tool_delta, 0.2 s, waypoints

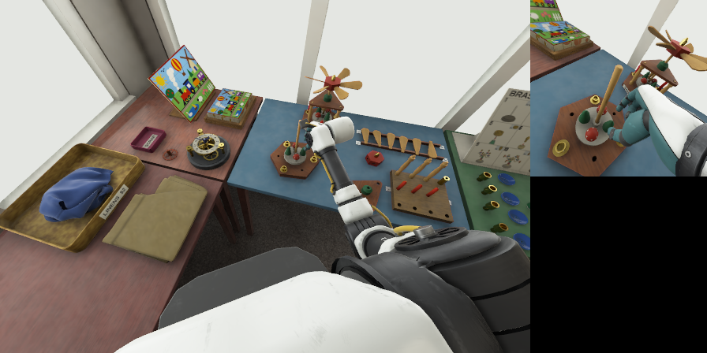R 165 612 567, -26 96 6, 9 -4 99, 22, tips 15 21 124, 15 72 125, 6 43 74, -10 40 66, -22 39 59. Base. Camera 732, 0 83 55, 100 0 0

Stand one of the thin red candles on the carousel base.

R494497494499495503499t500500500i500500500m500500500r500500500l500500500 B499500500
